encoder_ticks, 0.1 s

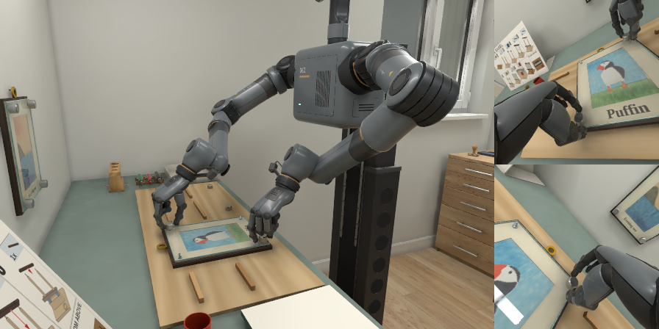R joints 52 31 -81 87 19 -59 77, 604 1 45, 3 -5 -100, 99 17 2, 15, tips 17 24 123, 25 66 125, 6 45 64, -14 43 56. L joints 48 71 -107 133 -2 -73 129, 388 183 44, 1 -6 -100, -94 -34 1, 16, tips 16 -24 123, 25 -68 125, 6 -44 67, -13 -41 59. Torso joints 729. Base. Camera 735 886 425, -38 -89 -23, -92 39 0
2639,2399,1130,3036,2259,1375,2926,15,17,24,123,25,66,125,6,45,64,-14,43,56,2598,2854,825,3559,2025,1212,3514,16,16,-24,123,25,-68,125,6,-44,67,-13,-41,59,729,0,0,2048

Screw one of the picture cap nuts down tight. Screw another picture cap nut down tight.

2680,2444,1050,3059,2205,1503,2759,16,17,23,123,25,68,125,6,45,70,-14,41,62,2521,2833,889,3561,2036,1136,3756,16,16,-24,123,25,-69,125,6,-44,73,-13,-40,65,728,0,0,2048
